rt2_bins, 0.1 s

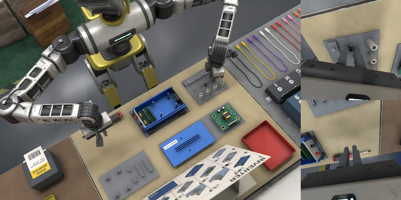R 368 -250 120, 0 0 -100, 5 -100 0, 11. L 329 323 21, 0 0 -100, 93 -37 0, 19. Base. Camera 835 -209 1155, -43 17 -89, 48 87 -7

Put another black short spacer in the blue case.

0 128 128 128 128 128 128 230 128 128 128 128 128 128 211 128 128 128
